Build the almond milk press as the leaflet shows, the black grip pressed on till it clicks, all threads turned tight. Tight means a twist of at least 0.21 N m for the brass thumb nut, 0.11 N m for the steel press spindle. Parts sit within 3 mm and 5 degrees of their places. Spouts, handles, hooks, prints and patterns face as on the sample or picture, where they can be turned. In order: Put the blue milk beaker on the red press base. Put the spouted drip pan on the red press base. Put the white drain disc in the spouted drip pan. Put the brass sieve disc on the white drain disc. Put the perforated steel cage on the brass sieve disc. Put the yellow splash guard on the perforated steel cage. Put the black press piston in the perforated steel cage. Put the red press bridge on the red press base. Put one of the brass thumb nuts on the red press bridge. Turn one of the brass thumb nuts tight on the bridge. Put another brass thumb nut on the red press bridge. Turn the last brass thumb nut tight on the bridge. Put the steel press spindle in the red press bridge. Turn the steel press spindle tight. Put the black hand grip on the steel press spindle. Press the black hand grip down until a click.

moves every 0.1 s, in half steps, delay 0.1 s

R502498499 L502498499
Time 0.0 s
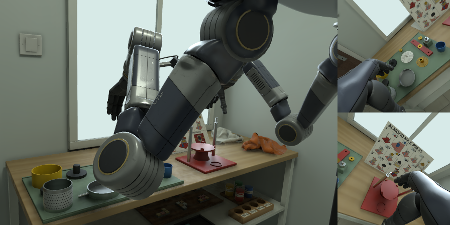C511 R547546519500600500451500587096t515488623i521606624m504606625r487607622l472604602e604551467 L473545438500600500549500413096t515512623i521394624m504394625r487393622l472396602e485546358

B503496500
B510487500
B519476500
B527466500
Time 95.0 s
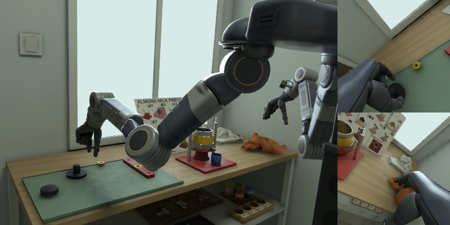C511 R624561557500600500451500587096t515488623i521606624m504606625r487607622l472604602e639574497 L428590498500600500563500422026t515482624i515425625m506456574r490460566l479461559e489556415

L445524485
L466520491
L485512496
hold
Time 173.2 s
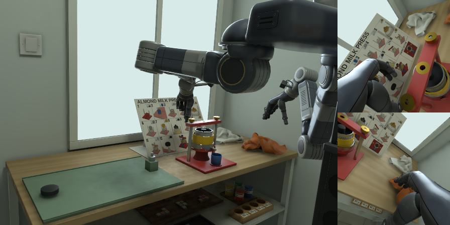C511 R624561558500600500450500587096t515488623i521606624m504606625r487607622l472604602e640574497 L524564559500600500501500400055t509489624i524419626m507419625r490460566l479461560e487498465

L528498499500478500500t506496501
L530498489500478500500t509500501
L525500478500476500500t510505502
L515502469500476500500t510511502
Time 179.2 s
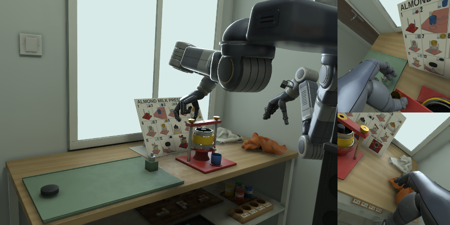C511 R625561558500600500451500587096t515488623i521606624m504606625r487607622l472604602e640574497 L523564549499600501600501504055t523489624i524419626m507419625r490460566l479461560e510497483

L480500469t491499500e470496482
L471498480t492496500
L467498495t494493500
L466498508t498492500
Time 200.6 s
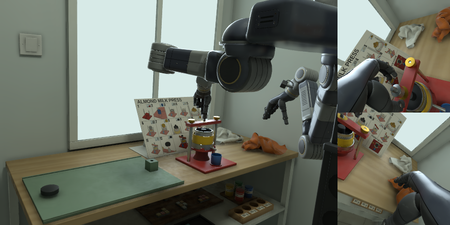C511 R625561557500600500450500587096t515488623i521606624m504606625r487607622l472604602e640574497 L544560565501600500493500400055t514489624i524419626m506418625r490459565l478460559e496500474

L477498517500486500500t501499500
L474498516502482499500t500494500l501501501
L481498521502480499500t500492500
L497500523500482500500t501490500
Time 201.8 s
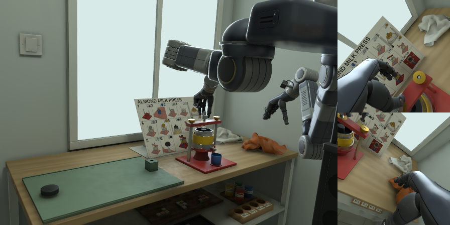C511 R625561557500600500451500587096t515488623i521606624m504606625r487607622l472604602e640574497 L545561568500600500532500405050t520484624i524419626m506418625r490460566l479461560e506496480

L473500477500482500500t499508500
L468500486500482500500t496503500
L466500491500482500500t494500500
L468500501500482500500t493496500
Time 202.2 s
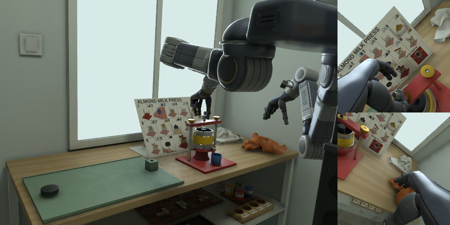C511 R625561557500600500450500587096t515488623i521606624m504606625r487607622l472604602e640574497 L539561565501600500545500411062t520495624i524419626m506418625r490460566l479461560e503495478

L474500509500482500500t493493500
L484500518500482500500t496491500
L497498523500482500500t500490500
L513498520500482500500t503491500
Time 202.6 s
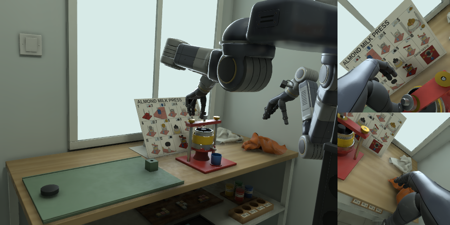C511 R624561557500600500450500587096t515488623i521606624m504606625r487607622l472604602e640574497 L535561568500600500557500418056t509490624i524419626m506418625r490460566l479461560e506496481

L523500514500482500500t506493500
L530500504502482499500t508498501
L533502495502482499500t509503501e536496517
L531502482500482500500t510509501e530494513
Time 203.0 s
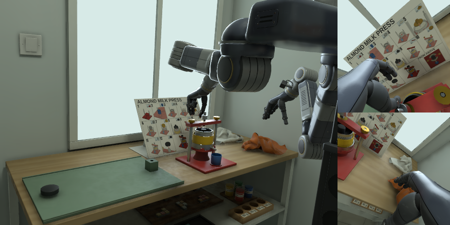C511 R624561558500600500450500587096t515488623i521606624m504606625r487607622l472604602e640574497 L537561570500600501568500427041t511475623i524419626m506418625r490460566l479461560e513496484

L527504471500482500500t509514501
L512504462500482500500t503518502
L494504461498482501500t497517501
L477500468500482500500t495510500
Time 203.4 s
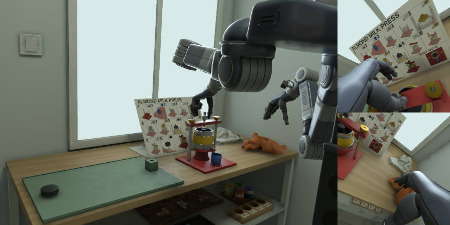C511 R625561557500600500451500587096t515488623i521606624m504606625r487607622l472604602e640574497 L541562564500600501578500437057t522491625i524419626m506418625r490460566l479461560e514496484

L471500478500482500500t494504500
L471500489500482500500t495500500
L475500498500482500500t496496500
L482500508500482500500t498494500
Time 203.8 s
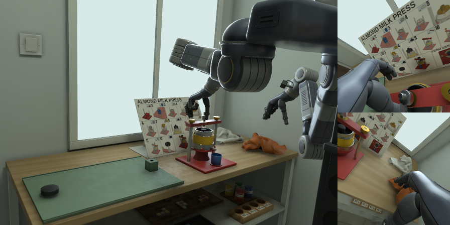C511 R625561557500600500450500587096t515488623i521606624m504606625r487607622l472604602e640574497 L535562561500600501585500447063t515497624i524419626m506418625r490460566l479461560e512496483

L488500518500482500500t500492500
L497498523500482500500t504490500
L507498525500482500500t509489501
L520500522502482499500t513492501
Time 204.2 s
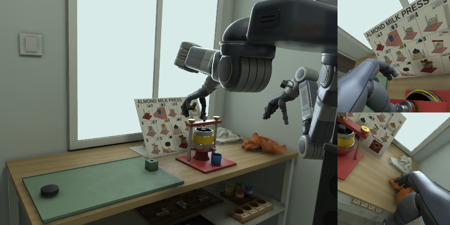C511 R624560557500600500450500587096t515488623i521606624m504606625r487607622l472604602e640574497 L532562565500600500592500460051t506485623i524419626m506418625r490460566l479461560e519498487

L533502510500482500500t514499501
L538504492500482500500t510505501
L532502479500482500500t505508501e528498505
L519500468500482500500t500509501
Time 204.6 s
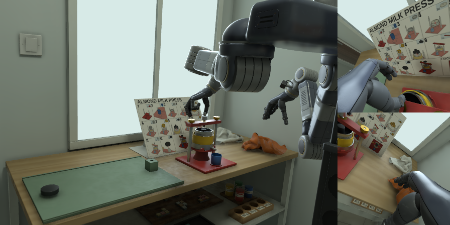C511 R625561558500600500451500587096t515488623i521606624m504606625r487607622l472604602e640574497 L538562566500600500596500473050t521483624i524419626m506418625r490460566l479461560e527499489

L510498463500482500500t498507500
L520502471t496504500
L532500484t494501500
L525500491500500500500t495499500
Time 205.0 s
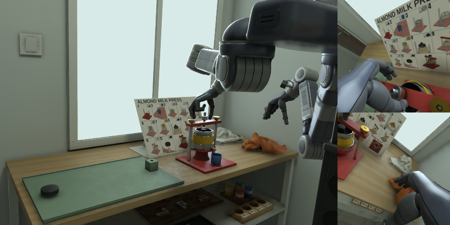C511 R625561557500600500450500587096t515488623i521606624m504606625r487607622l472604602e640574497 L542563561500600500598500481056t519490625i524419626m506418625r490460566l479461560e527499489

L509500496t497498500
hold
hold
L478496501
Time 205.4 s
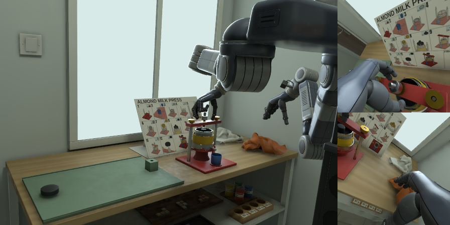C511 R625561557500600500450500587096t515488623i521606624m504606625r487607622l472604602e640574497 L544563560500600500598500482055t516488625i524419626m506418625r490460566l479461560e529499489

L462494503
L465496494
L476498480
L474498481t499496500
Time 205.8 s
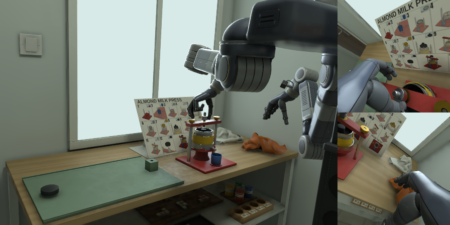C511 R625561557500600500450500587096t515488623i521606624m504606625r487607622l472604602e640574497 L538562559500600500598500481059t516493625i524419626m506418625r490460566l479461560e523499488

L472498490t499494500
L474498505t500492500
L477498517t501491500
L487500525t505491500
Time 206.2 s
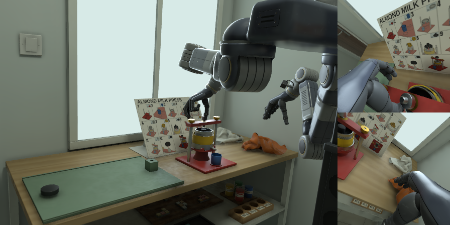C511 R625560557500600500450500587096t515488623i521606624m504606625r487607622l472604602e640574497 L533562559500600500598500481058t508491624i524419626m506418625r490460566l479461560e521499487

L498500531t509491500
L515500529t512496500
L529502520t512502501
L535500506t509508501e535498506
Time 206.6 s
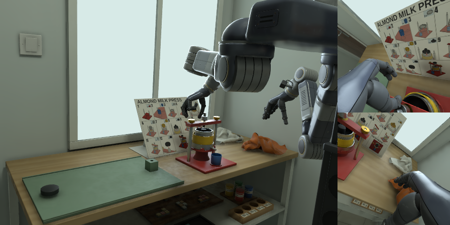C511 R624561558500600500450500587096t515488623i521606624m504606625r487607622l472604602e640574497 L533562566500600500598500482043t517477623i524419626m506418625r490460566l479461560e527501489

L533500490t504510501
L523498477t500510501
L509498470t497507500
L495500469t495504500
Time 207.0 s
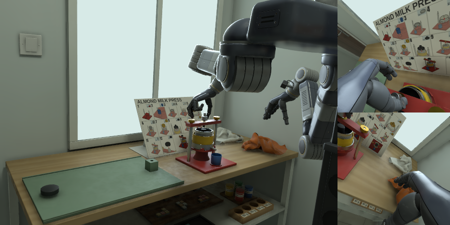C511 R625561557500600500451500587096t515488623i521606624m504606625r487607622l472604602e640574497 L539562563500600501598500482056t522489624i524419626m506418625r490460566l479461560e527499489

L487502471t493501500
L479500477t493498500
L472498486t494495500
L472498501t496493500
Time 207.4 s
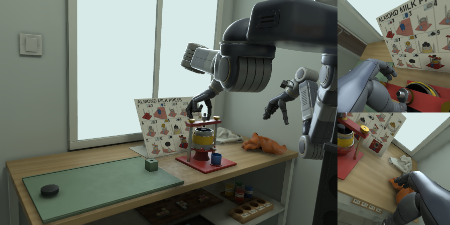C511 R625561557500600500450500587096t515488623i521606624m504606625r487607622l472604602e640574497 L536563558500600500598500482060t514493624i524419626m506418625r490460566l479461560e521498487

L476500515t499493500
L486500523t502493500
L497500528t506493500
L508500529t511495501
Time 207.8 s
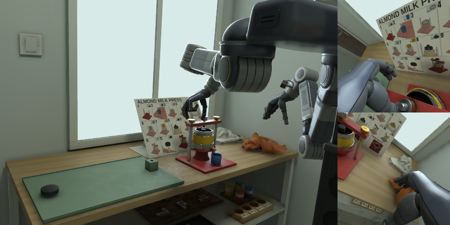C511 R625560557500600500450500587096t515488623i521606624m504606625r487607622l472604602e640574497 L532563562500600500598500481051t504484623i524419626m506418625r490460566l479461560e523500488

R500500500 L522500525t514500501
L534500513t515505502
L539502500t512510501
L532502484t505513501
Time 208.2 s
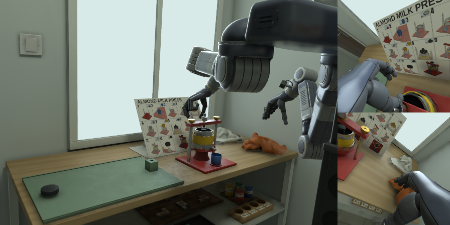C511 R625561558500600500450500587096t515488623i521606624m504606625r487607622l472604602e640574497 L536563566500600500598500482046t521480624i524419626m506418625r490460566l479461560e529501490

L520502471t500512501
L503498466t496506500e478486494
L490500467t495503500
L481500476t494499500
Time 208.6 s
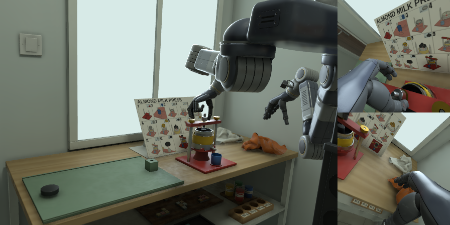C511 R625561557500600500451500587096t515488623i521606624m504606625r487607622l472604602e640574497 L539563561500600501598500481059t521492625i524419626m506418625r490460566l479461560e526499489

L476500484t494496500
L472498497t496494500
L474498509t498492500
L481500521t501492500
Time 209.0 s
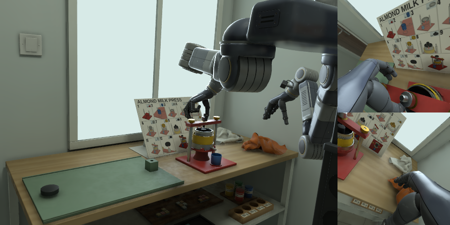C511 R625561557500600500450500587096t515488623i521606624m504606625r487607622l472604602e640574497 L533563559500600500598500481059t510493624i524419626m506418625r490460566l479461560e520499487

L487500530t504491500
L483498525t509493501
L483496521t512497501
L506498528t507500500
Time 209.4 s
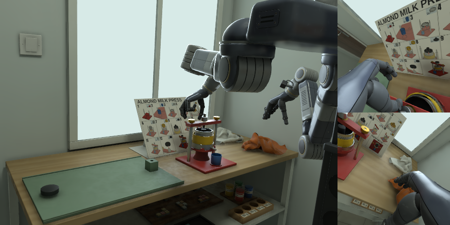C511 R625561558500600500450500587096t515488623i521606624m504606625r487607622l472604602e640574497 L529563564500600500598500481050t515484624i524419626m506418625r490460566l479461560e523500488

L533498536t501503500
L553498516t498504500
L559498490
L548500459e490484498
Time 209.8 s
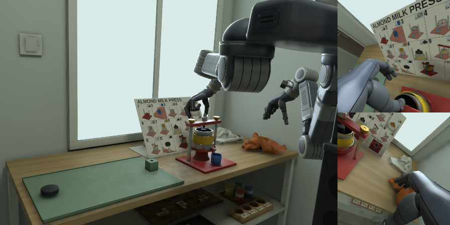C511 R625561558500600500450500587096t515488623i521606624m504606625r487607622l472604602e640574497 L540563568500600500598500482053t516487624i524419626m506418625r490460566l479461560e535503491

L532500443
L514500457
L505500482
L500500496
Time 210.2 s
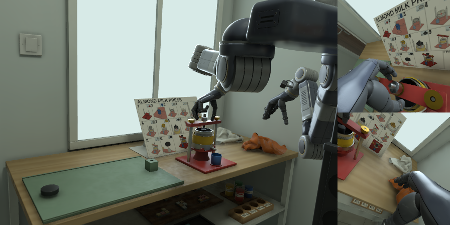C511 R625561557500600500450500587096t515488623i521606624m504606625r487607622l472604602e640574497 L544563560500600501598501482054t515487624i524419626m506418625r490460566l479461560e529500490

hold
L497498497
L478496499
L459494501
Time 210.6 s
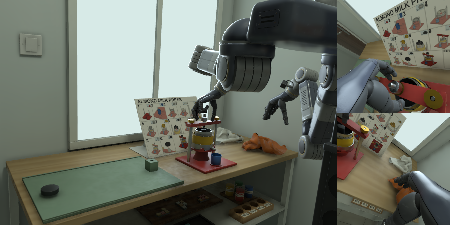C511 R625561557500600500450500587096t515488623i521606624m504606625r487607622l472604602e640574497 L542563561500600500598500482054t515487624i524419626m506418625r490460566l479461560e528500489

L461496491
L473498479
L472498482t499495500
L469500494t499493500
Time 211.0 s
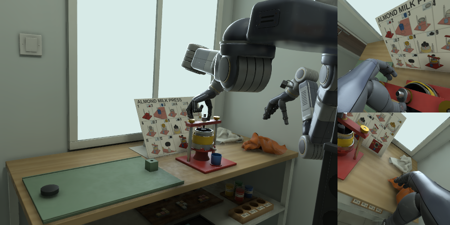C511 R625561557500600500450500587096t515488623i521606624m504606625r487607622l472604602e640574497 L537563559500600500598500481059t515493624i524419626m506418625r490460566l479461560e523499488

L473500512t501492500
L480500524t503491500
L496500530t507491500
L512500532t511494501
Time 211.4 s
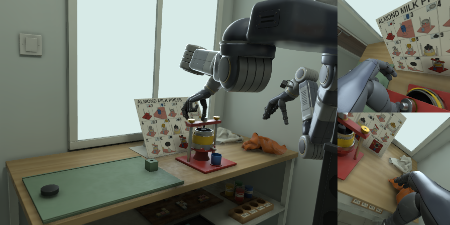C511 R624560557500600500450500587096t515488623i521606624m504606625r487607622l472604602e640574497 L532563562500600500598500481049t507483623i524419626m506418625r490460566l479461560e523500488

L527500521t512500501
L536500513t512506501
L535500515t507510501
L528498518t502512501
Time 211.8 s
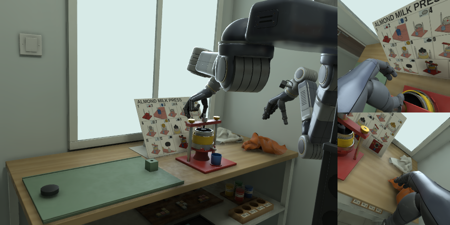C511 R625561558500600500450500587096t515488623i521606624m504606625r487607622l472604602e640574497 L537563567500600500598500481049t520482624i524419626m506418625r490460566l479461560e531502490

L524496500t497506500
L525498476t495503500e498490501
L522500460e473484494
L517502453500498500500t497500500e472486495
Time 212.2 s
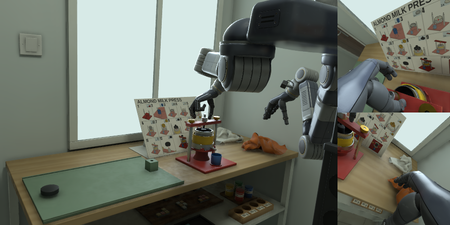C511 R625561557500600500450500587096t515488623i521606624m504606625r487607622l472604602e640574497 L543563564500600500598501482055t516488624i524419626m506418625r490460566l479461560e532501490

L511502469500488500500e495502498
L505500487500480500500e521510504
hold
L499498498500496500500
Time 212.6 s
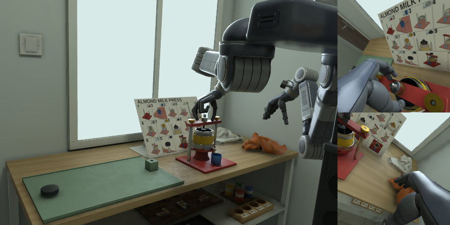C511 R625561557500600500450500587096t515488623i521606624m504606625r487607622l472604602e640574497 L544564560499600501600501491055t515488624i524419626m506418625r490460566l479461560e532501490

L497498497
hold
hold
L498500496
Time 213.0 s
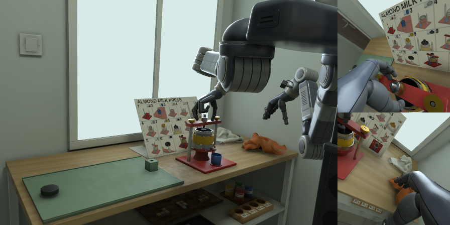C511 R625561557500600500450500587096t515488623i521606624m504606625r487607622l472604602e640574497 L544564560499600501600501491055t515488624i524419626m506418625r490460566l479461560e532501490

L497500497
hold
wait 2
Lt500495500i500505500m500505500
hold
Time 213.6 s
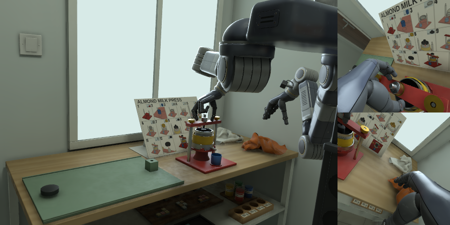C511 R625561557500600500450500587096t515488623i521606624m504606625r487607622l472604602e640574497 L544564560499600501600501491053t515487624i524420626m506419625r490460566l479461560e532501490

Lt500495500i500505500m500505500
Lt500496500i500505500m500505500
Lt500496500i500506500m500505500
Lt500496500i500506500m500505500
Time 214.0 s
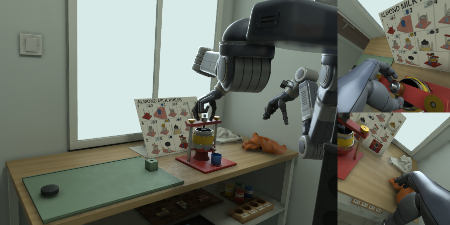C511 R625561557500600500450500587096t515488623i521606624m504606625r487607622l472604602e640574497 L544564560499600501600501491039t515481624i524427626m506427625r490460566l479461560e532501490

Lt500496500i500506500m501505500
Lt500496500i500506500m501505500
Lt500496500i500506500m500505500
Lt500495500i500506500m500505500
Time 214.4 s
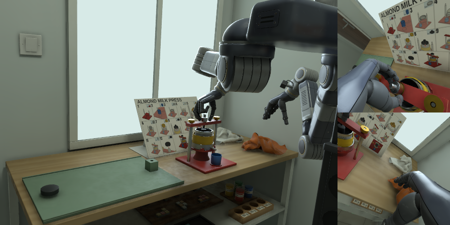C511 R625561557500600500450500587096t515488623i521606624m504606625r487607622l472604602e640574497 L544564560499600501600501491029t515477624i524434626m507432625r490460566l479461560e532501490

Lt500495500i500506500m500505500
Lt500495500i500501500m500505500
Lt500499500i499502499m500501500
Lt500492498i499506498m500503498r500500499l500500499
Lt501486496i498510497m499506497r500500497l500500497
Ll501500497
